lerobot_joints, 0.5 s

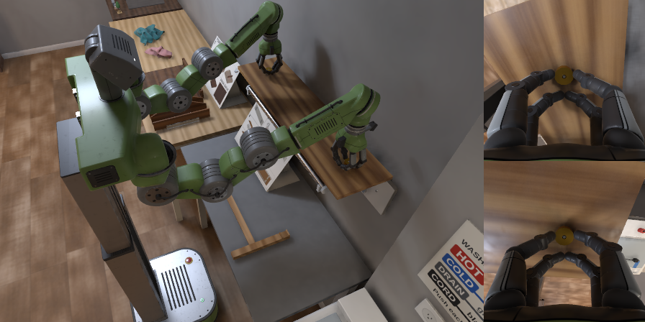R joints 10 75 42 3 68 -157 141, 672 -300 1334, 6 -1 -100, 13 -99 2, 26, tips 19 -20 146, 18 22 148, -18 7 142, -18 -7 142. L joints 8 78 33 11 72 -162 -132, 685 286 1334, 6 1 -100, 96 -29 5, 26, tips 19 20 146, 18 -22 147, -18 -6 142, -18 8 142. Torso joints 818. Base. Camera 68 -849 2144, 27 62 -74, 92 -39 0
{"right_j1.pos": 10.2, "right_j2.pos": 74.7, "right_j3.pos": 42.1, "right_j4.pos": 3.1, "right_j5.pos": 68.3, "right_j6.pos": -157.2, "right_j7.pos": 140.8, "right_grip.pos": 21, "right_thumb_x.pos": 18.5, "right_thumb_y.pos": -20.0, "right_thumb_z.pos": 146.1, "right_index_x.pos": 18.4, "right_index_y.pos": 22.1, "right_index_z.pos": 147.8, "right_middle_x.pos": -18.4, "right_middle_y.pos": 7.4, "right_middle_z.pos": 142.4, "right_ring_x.pos": -18.4, "right_ring_y.pos": -7.3, "right_ring_z.pos": 142.4, "left_j1.pos": 8.3, "left_j2.pos": 77.8, "left_j3.pos": 32.9, "left_j4.pos": 10.5, "left_j5.pos": 72.4, "left_j6.pos": -162.0, "left_j7.pos": -132.5, "left_grip.pos": 21, "left_thumb_x.pos": 19.1, "left_thumb_y.pos": 20.2, "left_thumb_z.pos": 146.5, "left_index_x.pos": 18.4, "left_index_y.pos": -22.0, "left_index_z.pos": 146.7, "left_middle_x.pos": -18.4, "left_middle_y.pos": -6.4, "left_middle_z.pos": 142.2, "left_ring_x.pos": -18.4, "left_ring_y.pos": 8.3, "left_ring_z.pos": 142.3, "t1.pos": 817.7, "forward.pos": 0.0, "left.pos": 0.0, "turn_left.pos": 0.0}

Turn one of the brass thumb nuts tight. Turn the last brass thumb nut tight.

{"right_j1.pos": 9.9, "right_j2.pos": 58.1, "right_j3.pos": 61.9, "right_j4.pos": 11.7, "right_j5.pos": 66.6, "right_j6.pos": -155.4, "right_j7.pos": 139.0, "right_grip.pos": 38, "right_thumb_x.pos": 18.5, "right_thumb_y.pos": -31.8, "right_thumb_z.pos": 147.0, "right_index_x.pos": 18.4, "right_index_y.pos": 31.0, "right_index_z.pos": 146.6, "right_middle_x.pos": -18.4, "right_middle_y.pos": 29.0, "right_middle_z.pos": 145.9, "right_ring_x.pos": -18.4, "right_ring_y.pos": -28.9, "right_ring_z.pos": 145.9, "left_j1.pos": 8.7, "left_j2.pos": 60.7, "left_j3.pos": 52.9, "left_j4.pos": 20.0, "left_j5.pos": 72.7, "left_j6.pos": -162.5, "left_j7.pos": -133.5, "left_grip.pos": 37, "left_thumb_x.pos": 18.7, "left_thumb_y.pos": 31.9, "left_thumb_z.pos": 146.4, "left_index_x.pos": 18.4, "left_index_y.pos": -30.8, "left_index_z.pos": 146.8, "left_middle_x.pos": -18.4, "left_middle_y.pos": -29.9, "left_middle_z.pos": 146.1, "left_ring_x.pos": -18.4, "left_ring_y.pos": 29.9, "left_ring_z.pos": 146.2, "t1.pos": 817.5, "forward.pos": 0.1, "left.pos": -0.1, "turn_left.pos": 0.1}
